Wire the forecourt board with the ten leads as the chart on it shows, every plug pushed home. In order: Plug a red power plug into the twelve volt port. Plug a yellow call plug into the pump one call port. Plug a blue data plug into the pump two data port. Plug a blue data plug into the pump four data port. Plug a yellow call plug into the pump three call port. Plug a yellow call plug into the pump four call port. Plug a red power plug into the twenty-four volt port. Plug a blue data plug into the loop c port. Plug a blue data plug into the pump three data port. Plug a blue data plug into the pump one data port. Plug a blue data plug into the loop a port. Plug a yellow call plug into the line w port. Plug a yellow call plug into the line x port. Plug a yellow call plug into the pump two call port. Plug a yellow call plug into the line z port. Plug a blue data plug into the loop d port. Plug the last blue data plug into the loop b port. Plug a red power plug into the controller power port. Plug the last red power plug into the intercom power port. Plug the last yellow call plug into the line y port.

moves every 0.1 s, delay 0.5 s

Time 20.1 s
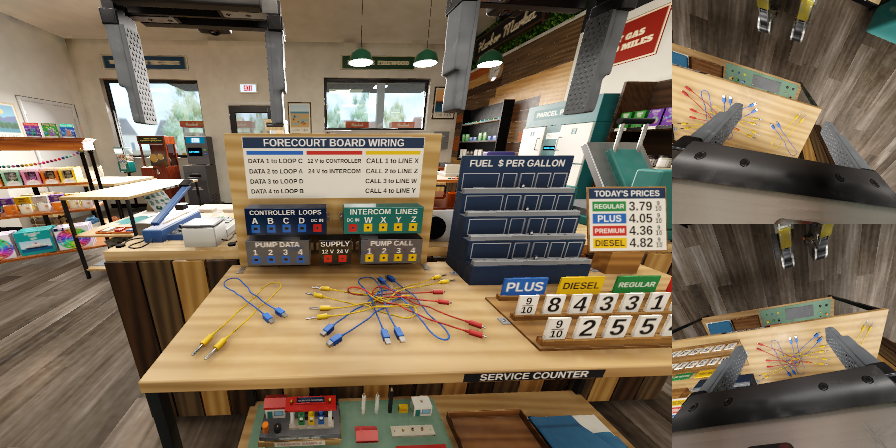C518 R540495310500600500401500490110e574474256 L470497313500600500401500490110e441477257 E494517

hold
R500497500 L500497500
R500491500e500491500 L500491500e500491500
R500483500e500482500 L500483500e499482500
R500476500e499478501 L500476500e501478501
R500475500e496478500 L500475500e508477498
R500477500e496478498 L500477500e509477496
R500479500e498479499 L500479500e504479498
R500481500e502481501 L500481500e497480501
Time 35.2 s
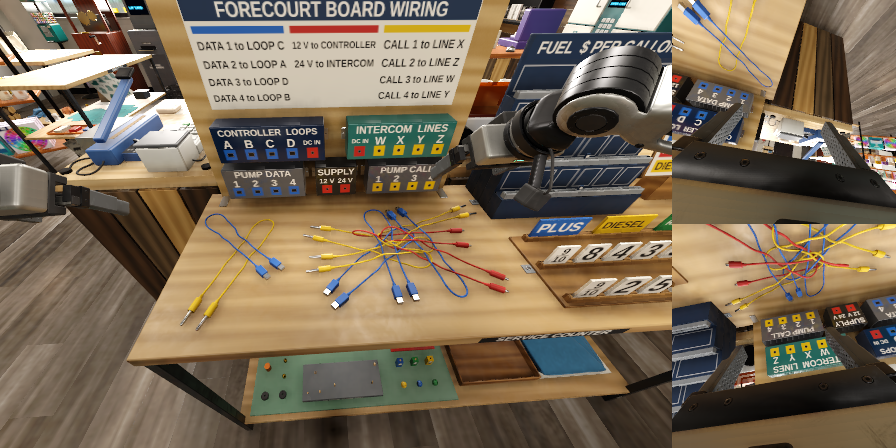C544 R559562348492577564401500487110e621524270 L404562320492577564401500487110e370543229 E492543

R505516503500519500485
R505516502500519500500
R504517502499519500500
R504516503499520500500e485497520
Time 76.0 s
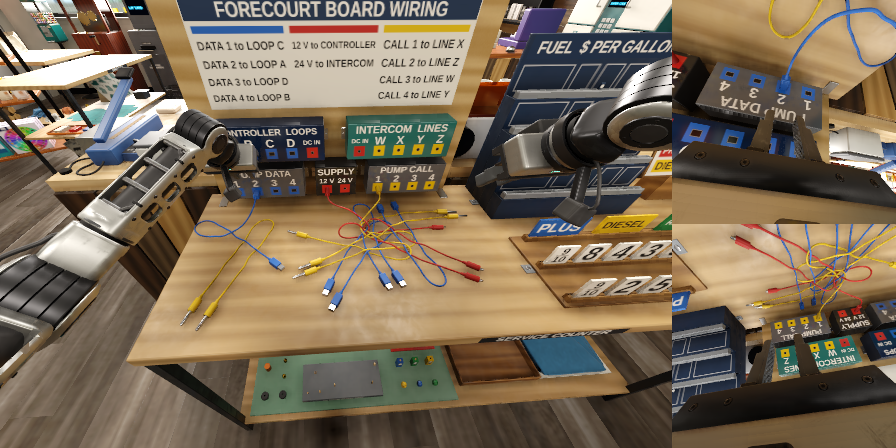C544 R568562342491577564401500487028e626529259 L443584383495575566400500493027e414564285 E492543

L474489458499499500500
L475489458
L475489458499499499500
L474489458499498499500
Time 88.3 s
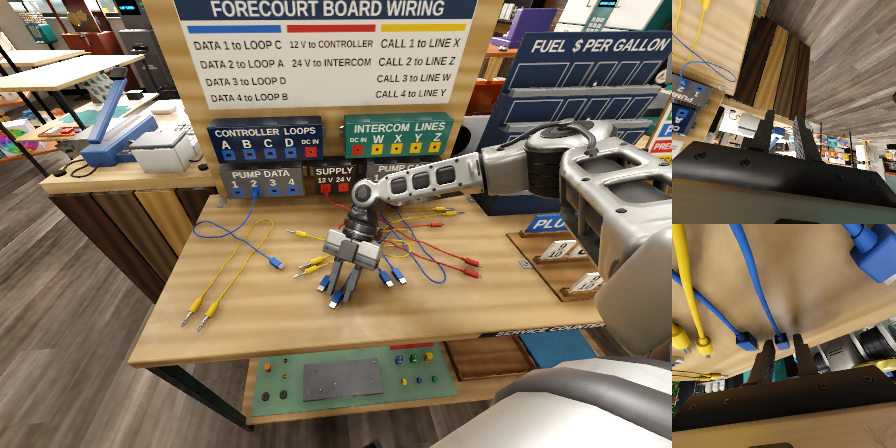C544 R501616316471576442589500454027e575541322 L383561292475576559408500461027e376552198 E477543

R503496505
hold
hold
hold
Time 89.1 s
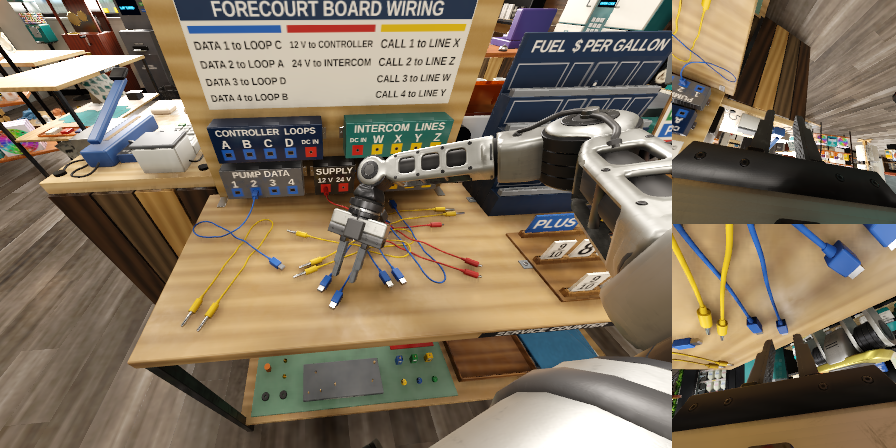C544 R503608322470576443589500454027e578538321 L383561292475577559408500461027e376552198 E477543

R499501498
R496502494
R494504489
R491507484
R489509480
R490511482
R493512487e494502502
R496512493
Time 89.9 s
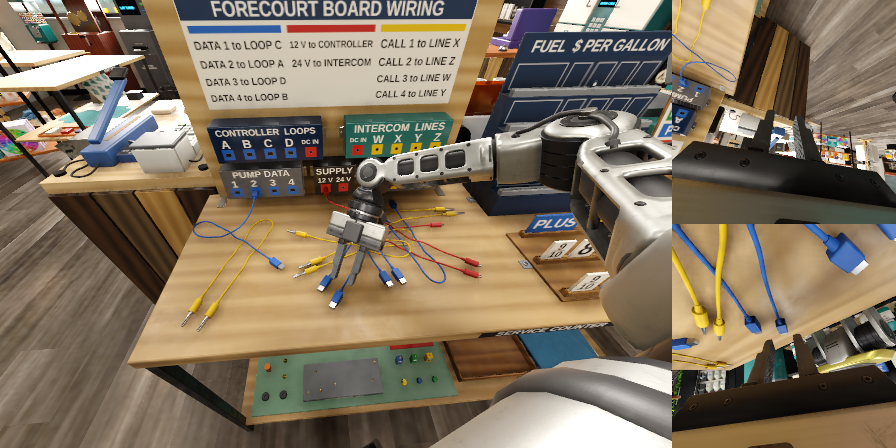C544 R502608320471576442589500454027e578538321 L383561292475576559408500461027e376552198 E477543

R498510498
R502507503
R503503506501500499500
R504502508
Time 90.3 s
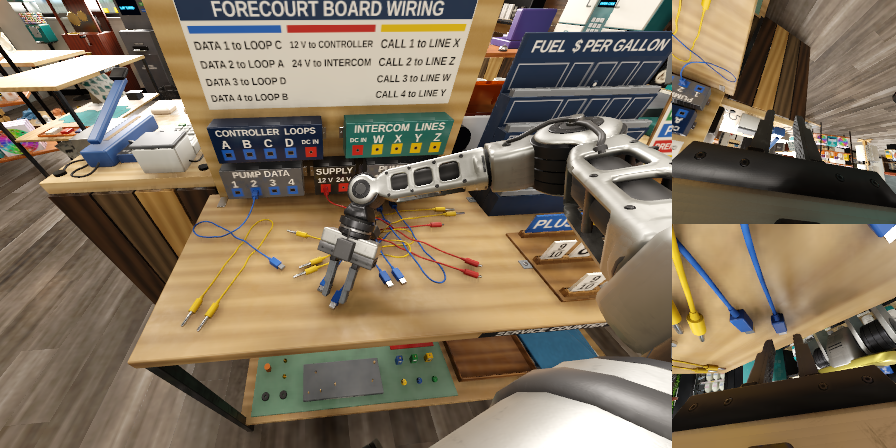C544 R498613312471576442589500455027e576540322 L383561292475577559408500461027e376552198 E477543

R505501510500500500500
R505500509
R504500507
R502500504
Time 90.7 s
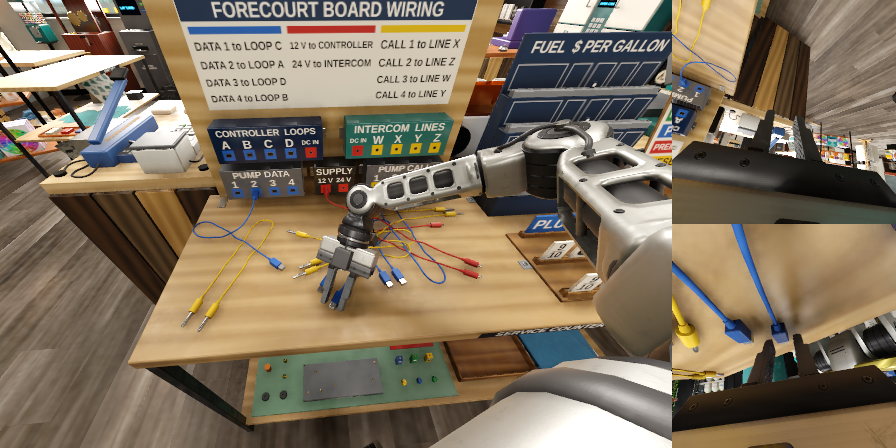C544 R498617312471576443589500454027e575542322 L383562292475577559408500461027e376552198 E477543

hold
hold
R500500500500500500473
hold
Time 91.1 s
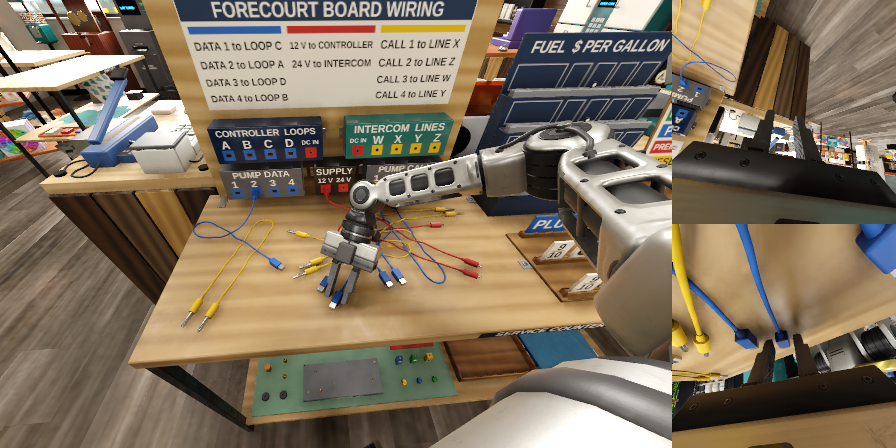C544 R500617316471577443589500455027e575542322 L383562292475577559408500461027e376552198 E477543

hold
hold
hold
hold
R500499501
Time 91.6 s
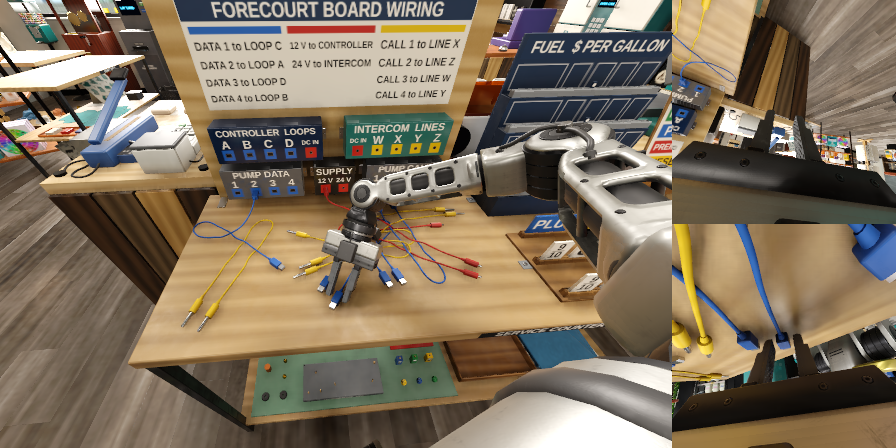C544 R500617316471577443589500454025e575542322 L383562292475576559408500461027e376552198 E477543

R500496501
R501490503
R502482504
R503470504
R502460504e509479498
R501454503e509478497
R500451501e509480496
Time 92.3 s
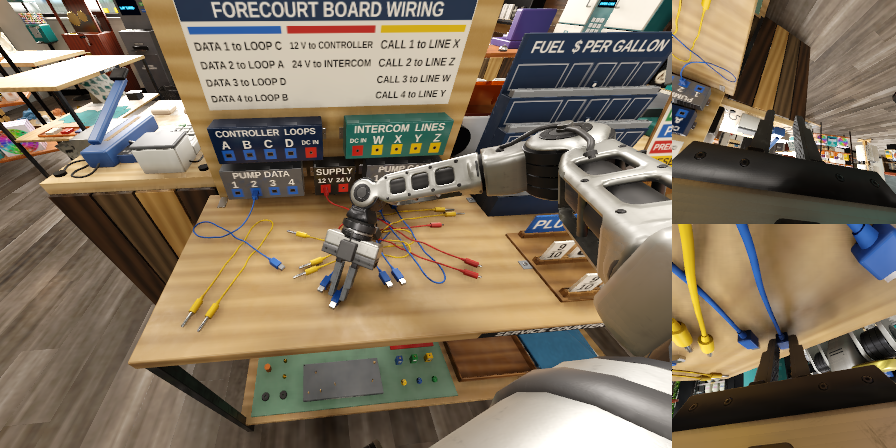C544 R500616317471577443589500454015e575542322 L383562292475577559408500461027e376552198 E477543

R499454502500503500500e508482496
R498462504499506500500e507485496
R496474508499510500500e507491496
R493485512500513500500e505495497
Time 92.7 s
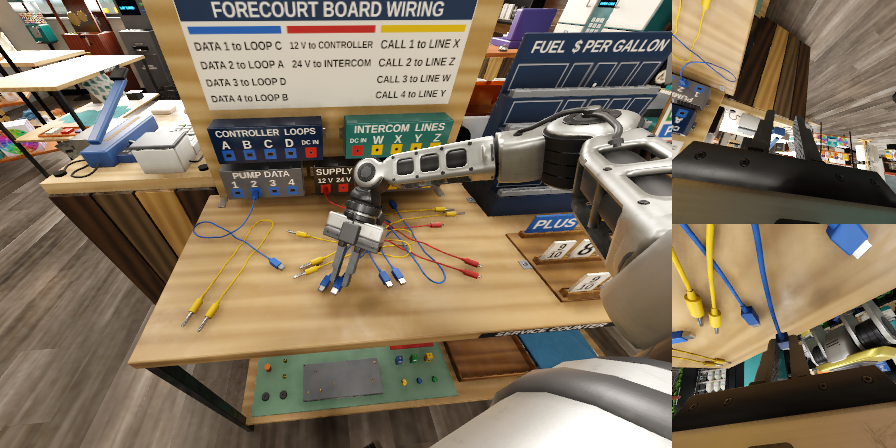C544 R501604319471577443589500454015e578536321 L383562292475576559408500461027e376552198 E477543

R492494514500516500500e505496497
R491499515500519500500
R491500516500520500500
R491500516500519500500
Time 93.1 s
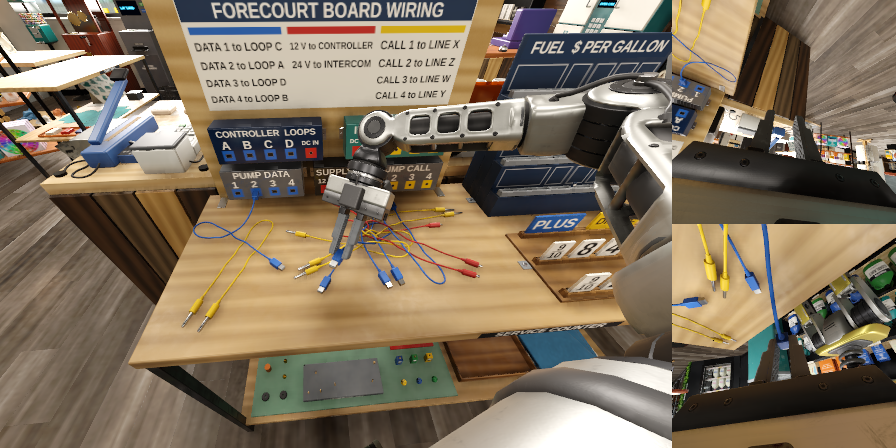C544 R501585320468577444587500450015e582528320 L383562292475576559408500461027e376552198 E477543

R492500516500519501500
R492500516500519501500
R491500516500519500500
R491500516500519500500e502493498
